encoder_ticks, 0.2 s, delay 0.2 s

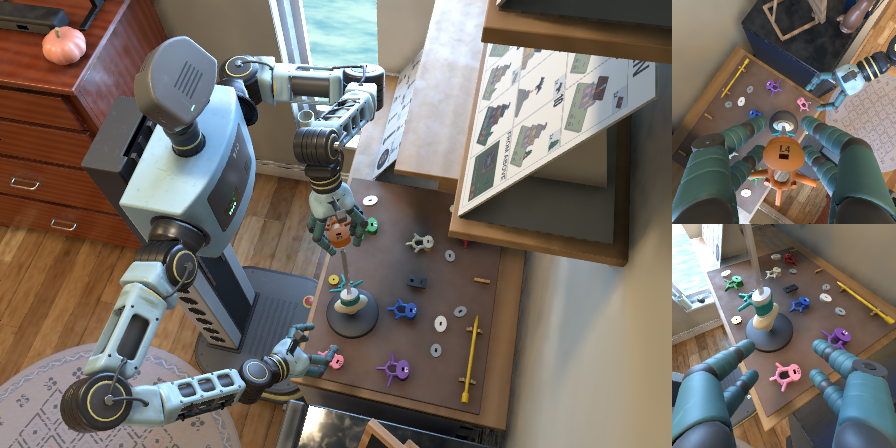R joints 22 103 -67 133 149 -13 -5, 337 -231 931, 38 66 -64, 86 -51 0, 59, tips 19 -38 131, 19 37 131, -19 37 131, -19 -37 131. L joints 88 10 -62 109 81 -99 128, 376 -86 1183, 22 -34 -92, -84 -54 0, 35, tips 19 25 131, 19 -25 131, -19 -28 131, -19 28 131. Torso joints 753. Base. Camera 589 -631 2257, -19 47 -87, 97 24 -8
2296,3216,1286,3564,3744,1900,1993,59,19,-38,131,19,37,131,-19,37,131,-19,-37,131,3048,2165,1344,3289,2975,926,3505,35,19,25,131,19,-25,131,-19,-28,131,-19,28,131,753,0,0,2048

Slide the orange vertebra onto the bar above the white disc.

2296,3217,1286,3564,3744,1901,1993,59,19,-37,131,19,37,131,-19,37,131,-19,-37,131,3051,2149,1336,3263,2963,936,3495,35,19,25,131,19,-26,131,-19,7,117,-19,-7,117,753,0,0,2048
